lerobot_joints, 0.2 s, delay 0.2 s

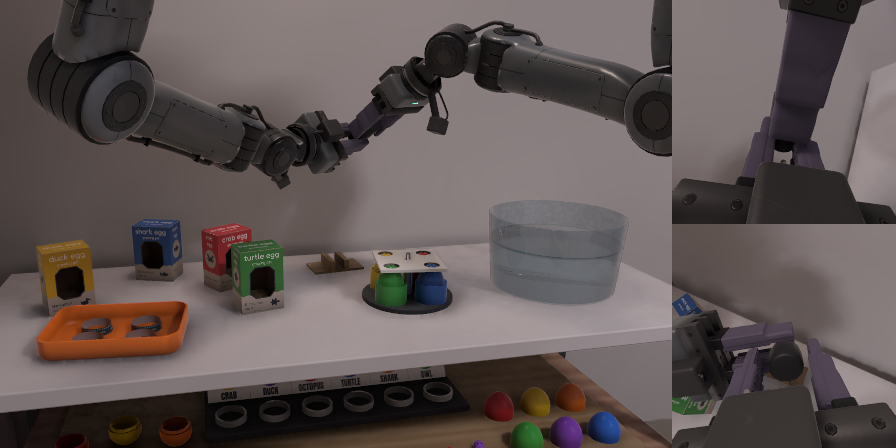R joints -2 8 -17 112 -32 -51 21, 503 -37 264, 63 47 -61, 59 -81 -1, 46. L joints 12 22 -42 84 -13 18 -31, 525 -22 244, 58 -82 0, -51 -35 -79, 21. Torso joints 698. Base. Camera -548 253 371, 94 -21 -25, -22 -98 0
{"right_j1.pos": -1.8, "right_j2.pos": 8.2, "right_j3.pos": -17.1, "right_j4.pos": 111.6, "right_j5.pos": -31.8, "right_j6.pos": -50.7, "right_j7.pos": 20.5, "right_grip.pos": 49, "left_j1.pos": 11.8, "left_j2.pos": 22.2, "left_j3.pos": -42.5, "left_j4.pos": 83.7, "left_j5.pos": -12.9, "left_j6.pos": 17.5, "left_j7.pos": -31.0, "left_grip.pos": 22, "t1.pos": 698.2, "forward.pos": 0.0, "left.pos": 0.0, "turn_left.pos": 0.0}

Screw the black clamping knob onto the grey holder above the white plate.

{"right_j1.pos": -1.8, "right_j2.pos": 8.2, "right_j3.pos": -17.1, "right_j4.pos": 111.6, "right_j5.pos": -31.8, "right_j6.pos": -50.7, "right_j7.pos": 20.5, "right_grip.pos": 7, "left_j1.pos": 11.8, "left_j2.pos": 22.2, "left_j3.pos": -42.4, "left_j4.pos": 83.7, "left_j5.pos": -12.9, "left_j6.pos": 17.5, "left_j7.pos": -31.0, "left_grip.pos": 0, "t1.pos": 698.2, "forward.pos": 0.1, "left.pos": 0.0, "turn_left.pos": 0.0}
